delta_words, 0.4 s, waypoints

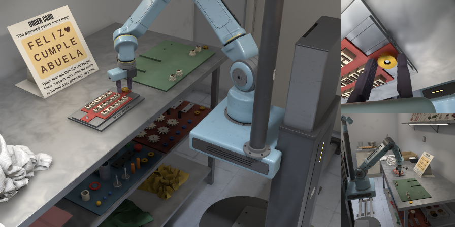R -175 850 1503, 0 100 1, 80 0 60, 35. Base. Camera 1739, -1 55 84, 100 1 0

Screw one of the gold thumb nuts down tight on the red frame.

R left 3 near 2 ccw 1 close 21 B500500500
